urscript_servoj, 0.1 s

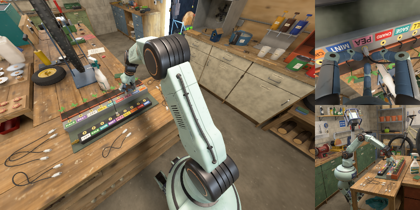R joints 6 34 79 25 50 -71, 620 15 986, 22 29 -93, 58 73 36, 24, tips 0 -20 132, 17 9 133, -18 10 133. Torso joints 266. Base. Camera 34 165 1509, 50 -37 -78, -60 -80 0
servoj([0.0988, 0.5877, 1.3713, 0.4277, 0.8800, -1.2428])
rq_move(213)
set_thumb([0.000, -0.020, 0.132])
set_index([0.017, 0.009, 0.133])
set_middle([-0.018, 0.010, 0.133])
set_torso([0.266])
set_base([0.000, 0.000, 0.0000])

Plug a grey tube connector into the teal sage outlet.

servoj([0.1496, 0.5158, 1.4253, 0.4351, 0.9178, -1.2879])
rq_move(209)
set_thumb([0.000, -0.021, 0.132])
set_index([0.019, 0.010, 0.133])
set_middle([-0.020, 0.011, 0.133])
set_base([0.000, 0.000, -0.0002])
